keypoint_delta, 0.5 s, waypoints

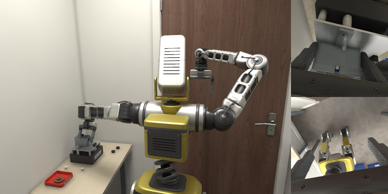R 302 242 1152, 0 100 0, 96 0 -29, 110. L -422 590 1303, -13 82 -56, 97 0 -24, 84. Base. Camera 707, -1 23 97, 100 2 0

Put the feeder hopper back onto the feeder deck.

R500500500 L501501500513500495483500505 B500500500
